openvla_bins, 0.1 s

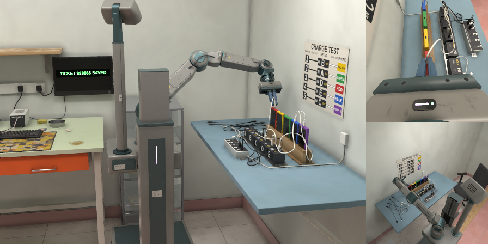R 462 -95 2281, 13 86 -49, -98 5 -17, 6. Base. Camera 670, 0 -97 -25

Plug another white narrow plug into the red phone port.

128 131 129 128 128 128 0 128 128 128
